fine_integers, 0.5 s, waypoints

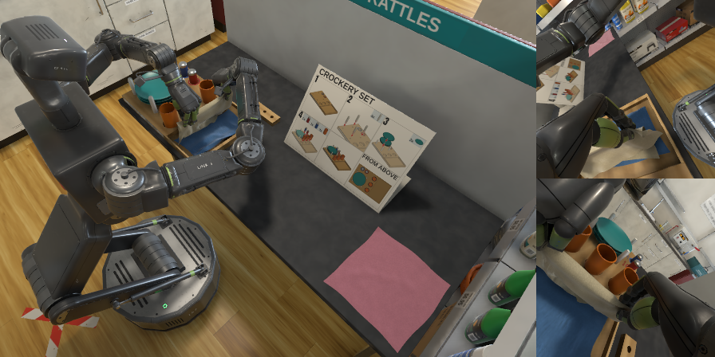R 516 78 905, 10 13 -99, -14 98 11, 0, tips 14 35 125, 25 50 126, 6 49 126, -10 43 56, -22 41 51. L 334 46 912, -9 6 -99, -16 98 8, 0, tips 14 -38 126, 25 -48 125, 7 -51 126, -10 -43 56, -22 -42 51. Base. Camera 18 -760 1753, 37 44 -82, 76 -65 0
51592,7802,90477,-2090,30190,1846,0,1441,3545,12524,2452,5030,12555,643,4899,12632,-1005,4292,5585,-2180,4149,5062,33362,4610,91230,2458,-30490,-1056,0,1394,-3822,12560,2465,-4848,12517,670,-5125,12599,-970,-4272,5581,-2183,-4175,5103,0,0,0

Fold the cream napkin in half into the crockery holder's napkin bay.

51643,7593,90541,-2266,30237,1981,0,1589,4986,12061,2196,4277,12257,603,4213,12280,-1020,4318,5574,-2141,4150,5055,33415,4194,91413,2649,-30470,-1090,13,1628,-5365,12080,2195,-4164,12256,589,-4492,12277,-979,-4296,5564,-2152,-4175,5102,2,-15,-1
